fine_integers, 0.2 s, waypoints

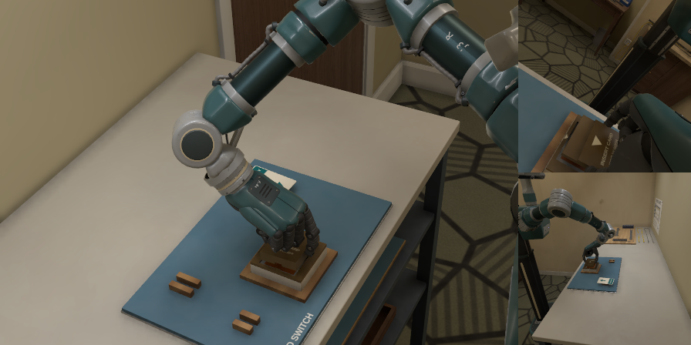R 421 -210 67, -9 -10 -99, -98 20 7, 36, tips 16 12 124, 15 81 125, 7 45 63, -10 43 56, -22 42 51. Camera 161 612 920, 26 -72 -64, -95 -30 -6
42075,-20997,6743,19077,-23318,276,3617,1565,1200,12431,1459,8091,12524,652,4544,6259,-989,4329,5600,-2199,4201,5065

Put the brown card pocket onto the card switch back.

42268,-21037,6689,19128,-23387,269,2082,1713,3492,12038,1662,5845,12156,654,4546,6250,-999,4351,5595,-2165,4203,5056
